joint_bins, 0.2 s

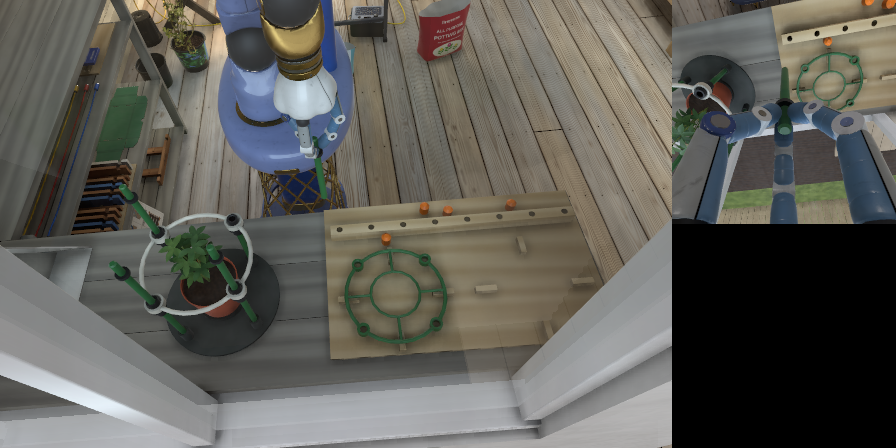R joints -4 3 17 97 -1 79 -30, 418 131 348, 0 1 -100, 63 78 1, 7, tips 0 -11 146, 11 6 146, -9 5 146. Torso joints 578. Base. Camera 918 180 887, -54 -3 -84, 5 100 -7

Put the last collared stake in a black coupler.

141 123 116 125 130 136 103 0 128 128 128 128 128 128 128 128 128 128 128 128 128
